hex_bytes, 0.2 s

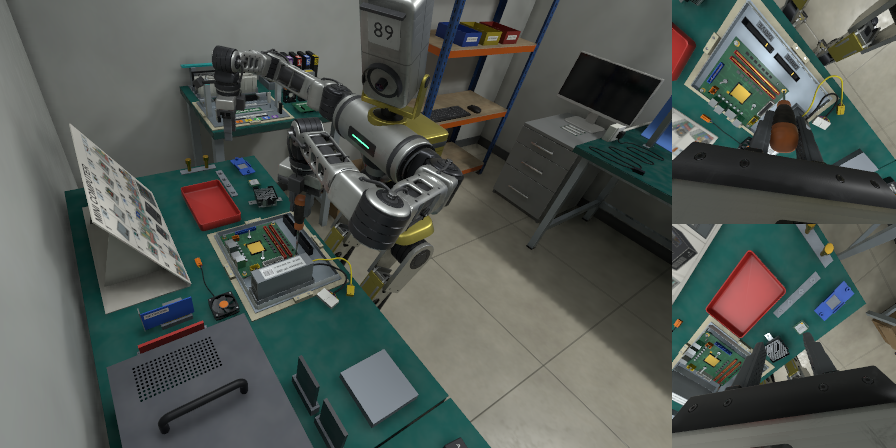R -246 557 1032, 0 100 0, -4 0 100, 52. L -14 587 737, 0 100 0, 90 0 -43, 29. Base. Camera 777, 8 64 76, 99 -13 0

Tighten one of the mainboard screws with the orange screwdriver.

80080080080080080086B8028088017FB800D4ED4C800800800
